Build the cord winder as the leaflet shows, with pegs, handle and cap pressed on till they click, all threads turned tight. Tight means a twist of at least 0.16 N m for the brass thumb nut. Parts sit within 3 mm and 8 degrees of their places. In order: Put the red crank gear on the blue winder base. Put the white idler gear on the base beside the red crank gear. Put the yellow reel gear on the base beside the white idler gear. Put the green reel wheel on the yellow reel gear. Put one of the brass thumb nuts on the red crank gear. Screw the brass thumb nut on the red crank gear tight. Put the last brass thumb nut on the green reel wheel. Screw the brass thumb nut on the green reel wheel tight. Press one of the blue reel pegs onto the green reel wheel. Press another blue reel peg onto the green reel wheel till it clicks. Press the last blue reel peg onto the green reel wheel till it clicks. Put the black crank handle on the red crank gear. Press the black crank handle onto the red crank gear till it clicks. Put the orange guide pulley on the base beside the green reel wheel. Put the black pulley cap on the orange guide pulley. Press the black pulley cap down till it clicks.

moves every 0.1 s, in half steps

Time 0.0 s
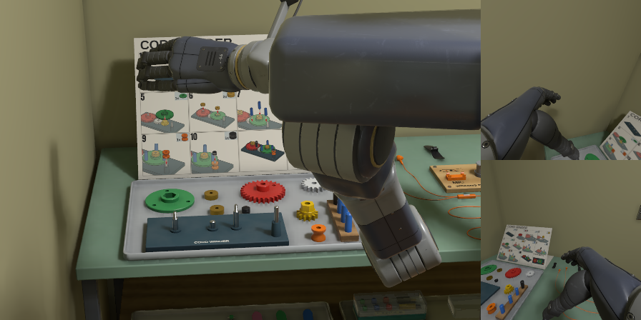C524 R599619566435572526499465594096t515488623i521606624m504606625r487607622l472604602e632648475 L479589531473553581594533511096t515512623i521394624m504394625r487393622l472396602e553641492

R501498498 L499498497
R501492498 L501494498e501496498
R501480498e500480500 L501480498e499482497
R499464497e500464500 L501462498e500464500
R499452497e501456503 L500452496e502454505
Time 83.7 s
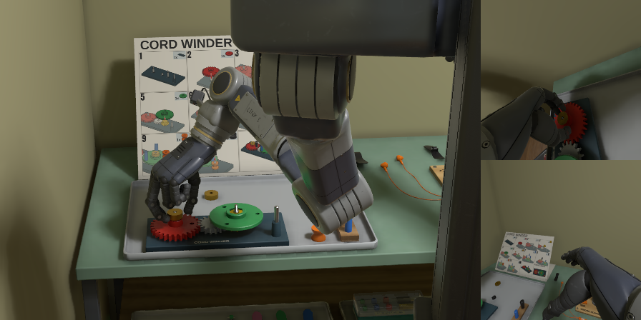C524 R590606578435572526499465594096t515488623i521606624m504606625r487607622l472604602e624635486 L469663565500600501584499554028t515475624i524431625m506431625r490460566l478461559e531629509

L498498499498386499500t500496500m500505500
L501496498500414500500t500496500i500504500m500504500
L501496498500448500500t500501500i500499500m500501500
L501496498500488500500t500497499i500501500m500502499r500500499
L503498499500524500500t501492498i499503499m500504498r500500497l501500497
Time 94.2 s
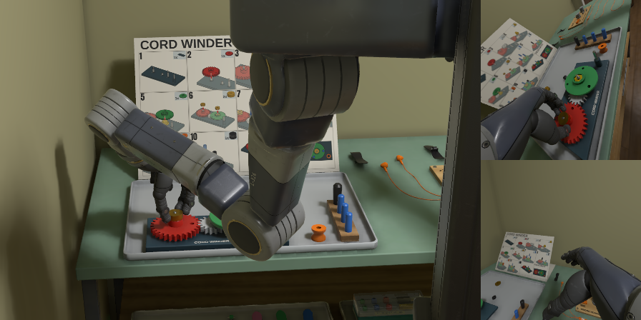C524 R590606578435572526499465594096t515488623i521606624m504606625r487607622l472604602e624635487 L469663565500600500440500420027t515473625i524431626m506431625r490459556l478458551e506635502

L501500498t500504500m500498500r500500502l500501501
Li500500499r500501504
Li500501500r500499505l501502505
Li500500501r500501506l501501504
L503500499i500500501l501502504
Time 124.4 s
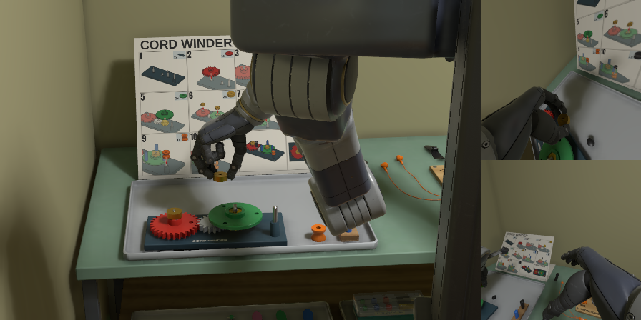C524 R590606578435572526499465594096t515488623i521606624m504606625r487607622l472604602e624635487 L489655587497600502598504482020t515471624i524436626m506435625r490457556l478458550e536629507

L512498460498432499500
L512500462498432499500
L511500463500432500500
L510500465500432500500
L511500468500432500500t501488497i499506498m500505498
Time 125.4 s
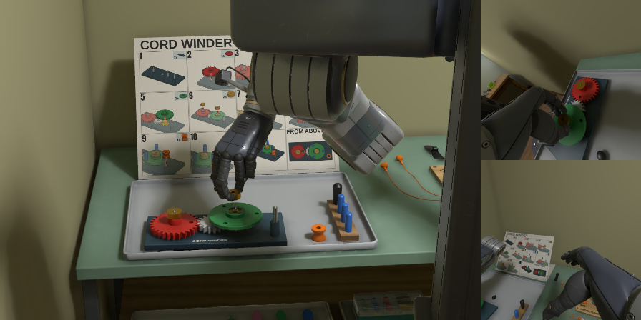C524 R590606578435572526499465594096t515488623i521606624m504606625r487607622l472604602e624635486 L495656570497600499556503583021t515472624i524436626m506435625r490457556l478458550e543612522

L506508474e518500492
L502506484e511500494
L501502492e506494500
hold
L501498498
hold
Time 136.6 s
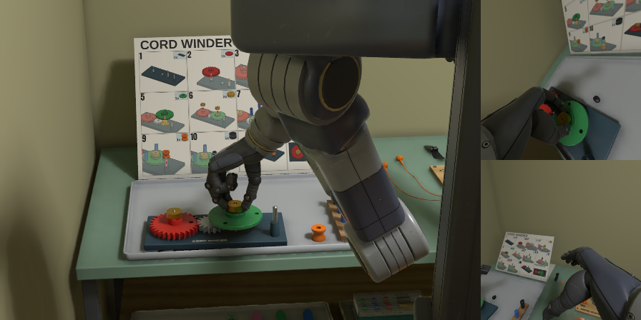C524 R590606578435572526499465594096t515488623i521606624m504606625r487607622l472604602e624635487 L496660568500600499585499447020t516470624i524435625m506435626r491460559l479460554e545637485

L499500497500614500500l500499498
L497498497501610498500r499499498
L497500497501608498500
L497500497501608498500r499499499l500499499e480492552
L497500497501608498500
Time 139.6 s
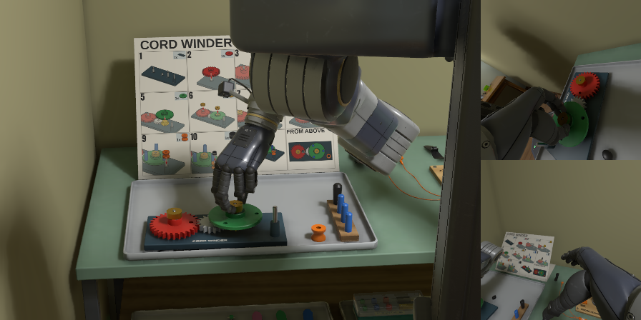C524 R590606578435572526499465594096t515488623i521606624m504606625r487607622l472604602e624635486 L496661568500600500561500579022t515471624i523434625m507434625r490459565l479461558e549612519

L502500496501600498500t500494499r500500497
L502500496501614498500i499504499r500500497l501500498e524570400
L502500496502618501500t499493498r500500497l500500498
L502500496500618500500t499492497i499505498m500505498r500500497l500500498
L500500496500618500500t499490497l500500498
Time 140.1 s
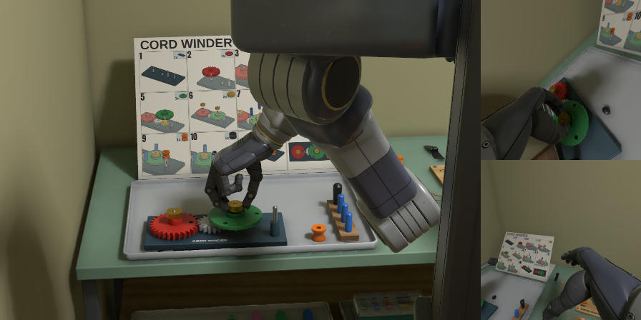C524 R590606578435572526499465594096t515488623i521606624m504606625r487607622l472604602e624635487 L496661568501600500599499484021t516471624i523434625m507435625r490460560l479460554e552630493

L499500497500618500500i500506498m499506498r500499497l500499498
L499498497500618500500l500499498
L499498497501614498500r500499498l500499498
L497500497501608498500i499505499r500499498
L497500497501606498500e469502528
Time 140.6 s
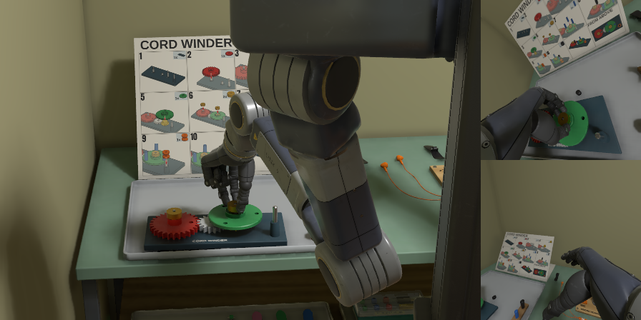C524 R590606578435572526499465594096t515488623i521606624m504606625r487607622l472604602e624635487 L496661567499600499533499406020t516471624i524435625m506435625r490459557l478459551e536641481

L497500497501608498500
L499500497501610498500t498490497m501505498r500498499l500499500
L499500497501614498500
L496498498501600498500t499495499i500502499m500502499r499500500e461468590
L496496498501570498500t501500500i500499500m499500500r500501500l500501500
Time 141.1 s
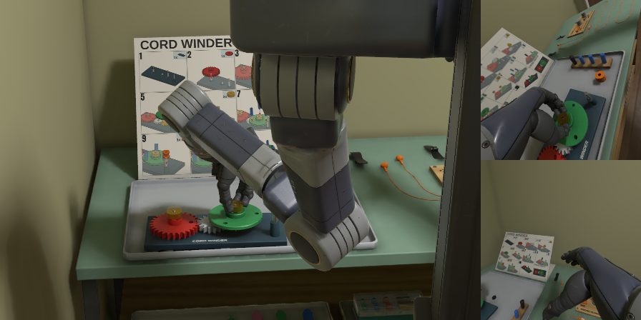C524 R590606578435572526499465594096t515488623i521606624m504606625r487607622l472604602e624635487 L496661567499600500438499421021t515471624i524435625m506435625r490457556l478458551e528636500

L498496499501540498500t501501500i500498500m499499500
L499498497t500503500i500497500m500497500
L499498497500504500500t500503500i500497500m500496500
hold
Lt500501500m500498500r500501502l501500501
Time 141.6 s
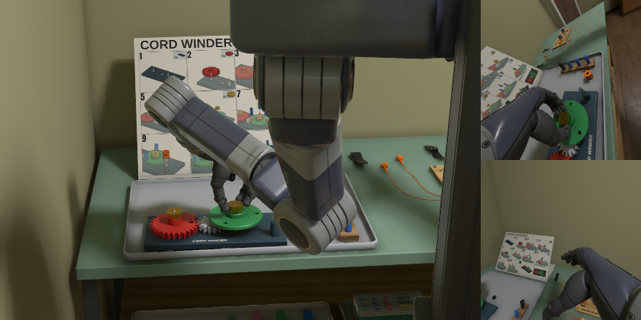C524 R590606578435572526499465594096t515488623i521606624m504606625r487607622l472604602e624635487 L495660567500600500425500434028t516475624i524431625m505431625r490458556l478459551e525634504

L501500498500490500500t499501500r500501504
L501500498500476500500t499502500i500499500r500502507l501501505
L503498497498452499500m501499500l500501504
L504498495498424499500r500500504
L502500494500404500500r500499503l501502503e541526422
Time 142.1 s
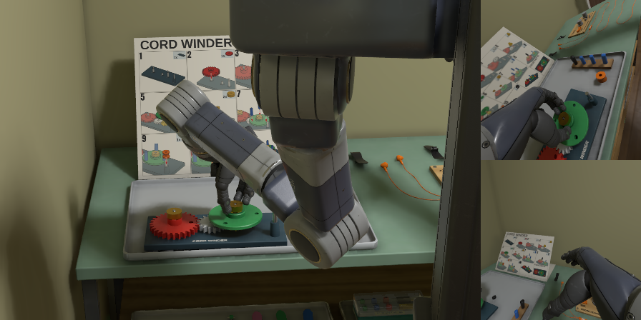C524 R590606578435572526499465594096t515488623i521606624m504606625r487607622l472604602e624635487 L495661567500600499453499412031t516476624i524430625m506430625r490460563l478460556e529637496

L502500496501396503500r500500502l501501503
L503498499499394502500r500500502
L502498501500392500500
L502498501502392501500l500500501e541492480
L503500499502388501500
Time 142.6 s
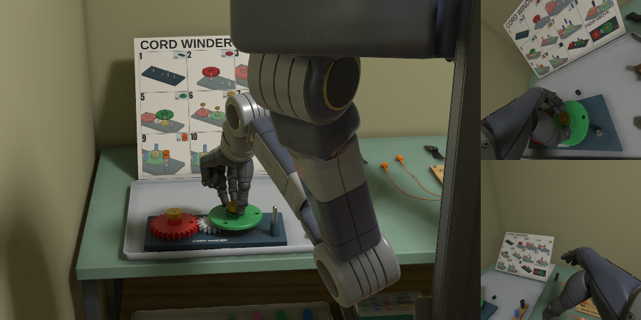C524 R590606578435572526499465594096t515488623i521606624m504606625r487607622l472604602e624635487 L495661567500600500548500412032t515477624i524430625m506429625r490460566l479461559e538640480

L504500500500384500500
L504500500498382499500
L504498502498384499500t500497500i500504500m500505500
L502498501497388501500
L500498500499400502500t500497500i500504500m500505500
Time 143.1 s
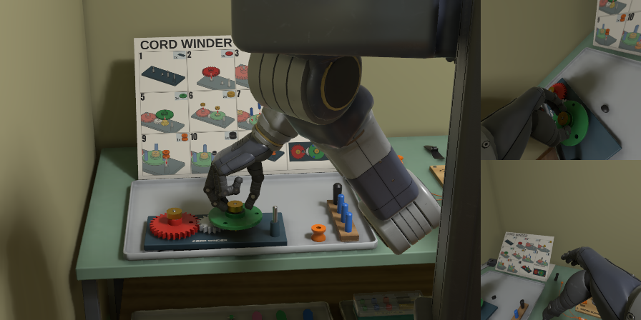C524 R590606578435572526499465594096t515488623i521606624m504606625r487607622l472604602e624635487 L496661568500600500600500501027t516475624i524433625m506433625r490460566l479461559e554627497

L498496499500428500500t499497500i500499500m500501500
L501496498500458500500
L501498498500494500500t500497500m500500499
L501498498500530500500t500499500i499501500m500502499
L500500496500566500500t501496499i499504500m500505499r500500498l500499499e501536444
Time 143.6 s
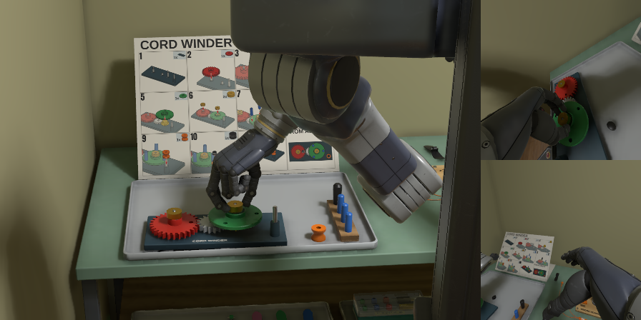C524 R590606578435572526499465594096t515488623i521606624m504606625r487607622l472604602e624635487 L496661568500600500597500526024t515472624i524432625m506433625r490460566l479461559e554623503

L500500496501592498500t500497499m500504499r500500497l501500497
L500500496501608498500t500496499m500504499l501500497
L499500497500614500500t499495499i500503499r500500497l501500497
L499500497500616500500t499494499m500504499r500500497
L499500497500616500500t499492498i500504499m500505499l500500498
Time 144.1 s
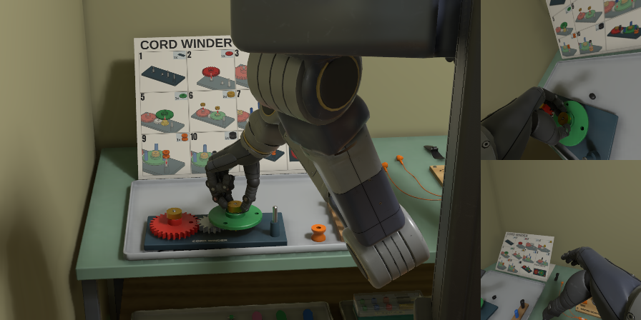C524 R590606578435572526499465594096t515488623i521606624m504606625r487607622l472604602e624635486 L496661568500600499575499434022t516471624i524434625m506434625r491460561l479461555e545637483

L499498497500614500500t499491498r499500497l500500498
L499500497501610498500t499489497i499505499m500506498l500499498
L499500497501608498500r500499497l500499498e472496547
L499500497501606498500t499488497i499506499m500507498r500499498
L499500497501606498500r500499498l500499499
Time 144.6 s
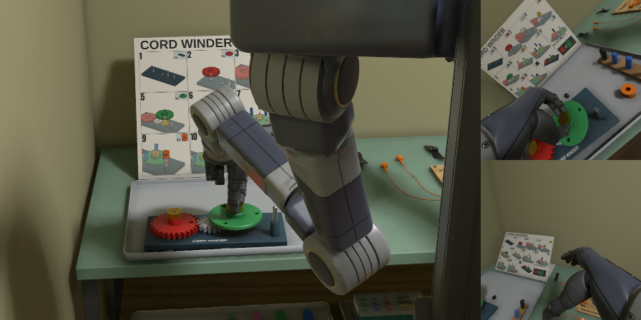C524 R590606578435572526499465594096t515488623i521606624m504606625r487607622l472604602e624635487 L496661567499600499482499402021t516471624i524435625m507435625r490459558l479460552e533639489

L498498499501604498500t499489497i500505499
L496498498501584498500t500495499i500502499m500503499
L497498497500556500500t501500500i500499500m500499500r500500501l500501501e476478548
L499498497500518500500t500502500i499498500m500498500
L501498498500484500500t499503500i499497500m500497500
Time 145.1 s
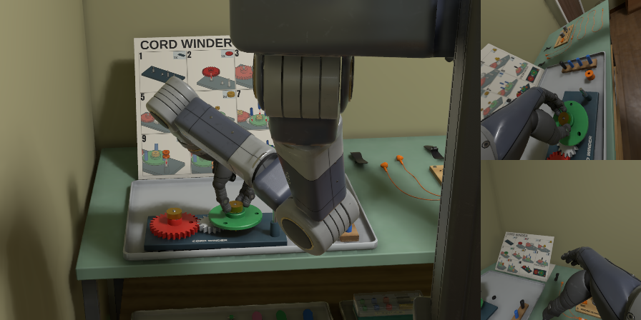C524 R590606578435572526499465594096t515488623i521606624m504606625r487607622l472604602e624635487 L495661568500600500428500431024t517472624i524433626m507433626r490459558l478460552e526634504

L502500496500448500500t499503500i500497500m500497500
L502500496499418502500i500498500m500497500
L502500496499400502500t500502500r500500503l501501503
L503498497500394500500t499502500i500499500r500500504l501501504e534522419
L503498499502394501500r500501503l500500503
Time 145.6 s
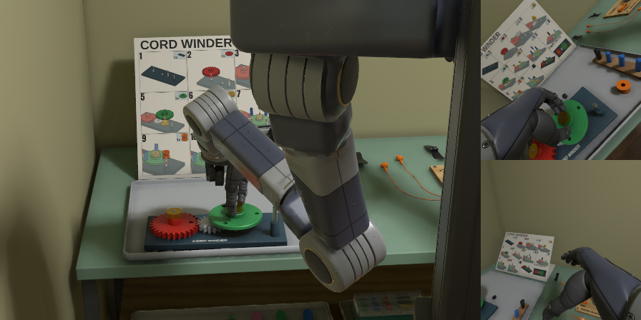C524 R590606578435572526499465594096t515488623i521606624m504606625r487607622l472604602e624635487 L496661567500600499494499400031t516476624i524430626m507430626r490459560l479461555e534640486

L502498501502394501500r500500502l500500502
L502498501500390500500r500500502l500500502e547488487
L502500501500386500500r500500502
L504500500500384500500r500500502l501500502
L503500499498382499500r500500502
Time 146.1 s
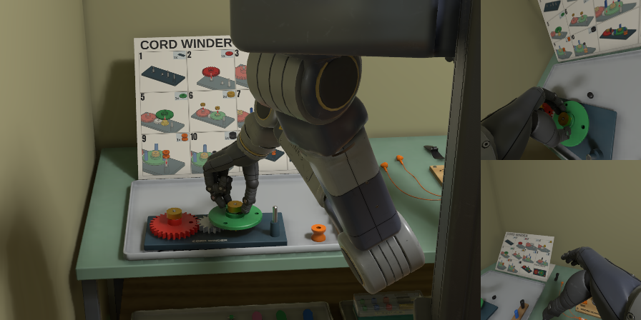C524 R590606578435572526499465594096t515488623i521606624m504606625r487607622l472604602e624635487 L496661567500600500583500444032t515476624i524430626m507429626r490459564l479461558e547636484

L503498499498384499500t500496500i500506500m500506499r500501502
L502498501499390502500l500500501
L499496502499404502500t500496500i500506500m500506500r500500501
L498496499498432499500t500496500i500501500m499500500
L501496498500466500500t500498500i500503499m499502499
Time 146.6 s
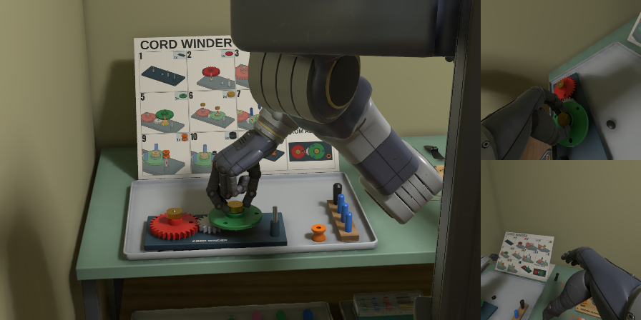C524 R590606578435572526499465594096t515488623i521606624m504606625r487607622l472604602e624635486 L496661568500600500595500531023t515473624i524435626m507433626r490460566l479461560e555621505

L502498496500502500500t501494499i499505499m499504498r500500498l500499498
L502498496500536500500t501489497i499507498m500507497r500500497l501500497e505518472
L502500496501572498500l501500497
L502500496501596498500t500488497i499508498m500507498r500500497l501500497
L502500496500610500500r500500497
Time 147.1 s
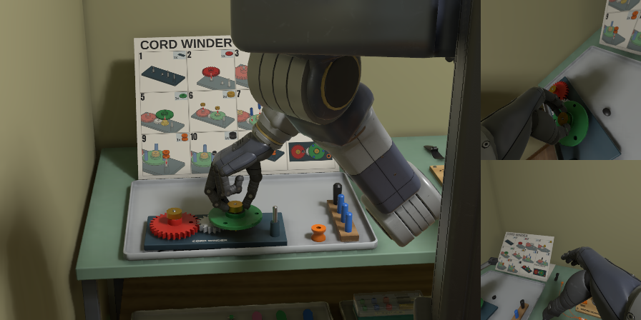C524 R590606578435572526499465594096t515488623i521606624m504606625r487607622l472604602e624635486 L496661568501600500599499489021t516471624i524435626m506434625r490460563l479461556e554629494

L500500496500616500500l500500498
L500500496500618500500t499489497r500500497l500500498
L500498496500618500500
L498498495500614500500r499499497l500499498
L497500497501610498500e460508522
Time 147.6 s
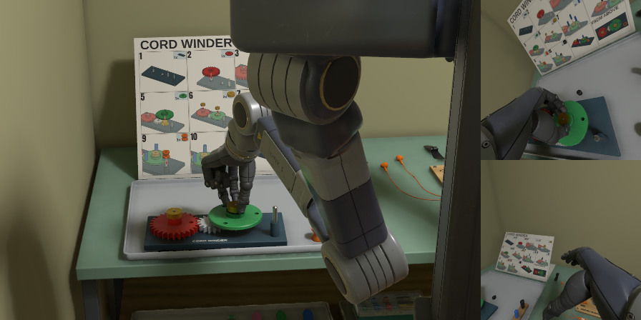C524 R590606578435572526499465594096t515488623i521606624m504606625r487607622l472604602e624635487 L496661568499600499537499407020t516471624i524436626m506435625r490460559l479460553e538640481

L497500497501608498500
L497498497501606498500r500499498l500499499
L497500497501606498500e467474586
L496498498503602499500t499491497i499506498m500505498r500499499
L496498498503580499500t500496499i500502499m500502499r500500501
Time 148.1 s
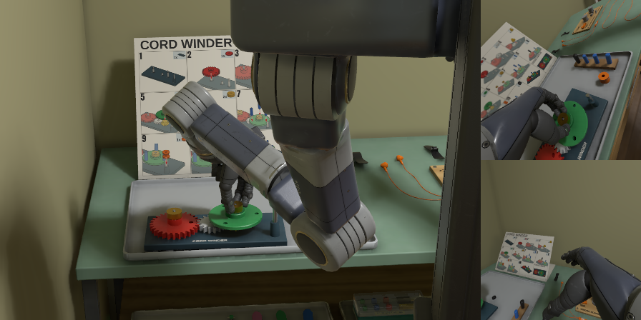C524 R590606578435572526499465594096t515488623i521606624m504606625r487607622l472604602e624635486 L496661567499600500443499418021t515471624i524436626m506435625r490458556l478459552e529636499

L496498498501552498500t500501500i500499500m500499500r500501501l500501501
L496496498501526498500t500502500i500498500m500498500
Lt499503500i500497500m500497500
L499498497t499504500i500496500m500496500
hold
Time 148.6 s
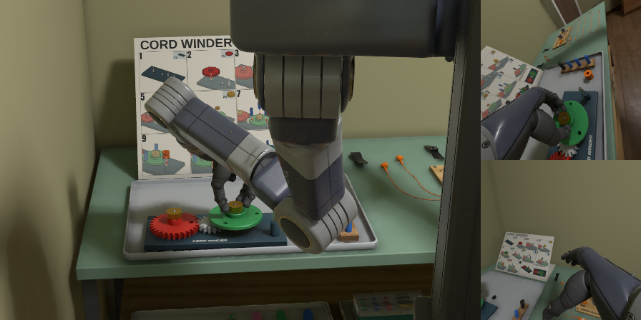C524 R590606578435572526499465594096t515488623i521606624m504606625r487607622l472604602e624635486 L495661568500600501425500434028t516475624i525432626m506431625r490459557l478460552e525634504

L501498498500498500500i499497500r500500501l501500501
L501498498500486500500r500500503l501501504
L502500496500470500500i499500500
L503500497498440499500r500499505e534518460
L503500497498412499500i500501500l500500502
